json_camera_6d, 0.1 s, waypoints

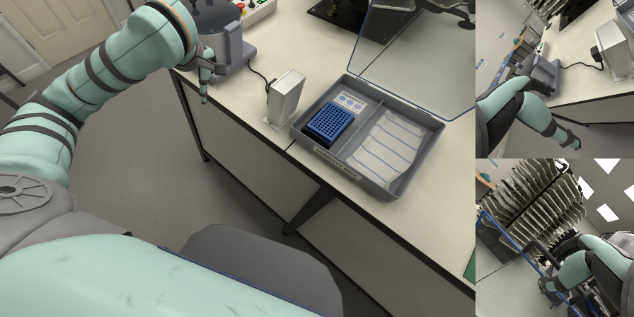R 389 -285 340, 32 -1 95, 44 -88 -16, 35, tips 13 16 104, 18 63 105, 4 64 105. L -66 -174 491, 3 48 88, -19 87 -46, 81, tips 12 11 103, 18 -88 105, 4 -90 105. Base. Camera 1388, -3 -48 -88
{"right": {"position": [0.389, -0.285, 0.340], "rotation": [-0.837, -0.471, 0.280, 0.444, -0.882, -0.158], "gripper": 0.035, "thumb": [0.013, 0.016, 0.104], "index": [0.018, 0.063, 0.105], "middle": [0.004, 0.064, 0.105]}, "left": {"position": [-0.066, -0.174, 0.491], "rotation": [0.981, 0.152, -0.120, -0.190, 0.866, -0.463], "gripper": 0.081, "thumb": [0.012, 0.011, 0.103], "index": [0.018, -0.088, 0.105], "middle": [0.004, -0.090, 0.105]}, "base": [0.000, 0.000, 0.000]}

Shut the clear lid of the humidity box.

{"right": {"position": [0.371, -0.264, 0.341], "rotation": [-0.832, -0.475, 0.286, 0.454, -0.880, -0.140], "gripper": 0.035, "thumb": [0.013, 0.016, 0.104], "index": [0.018, 0.063, 0.105], "middle": [0.004, 0.064, 0.105]}, "left": {"position": [-0.067, -0.175, 0.492], "rotation": [0.982, 0.145, -0.120, -0.185, 0.863, -0.470], "gripper": 0.081, "thumb": [0.012, 0.011, 0.103], "index": [0.018, -0.089, 0.104], "middle": [0.004, -0.090, 0.105]}, "base": [-0.001, -0.001, 0.000]}
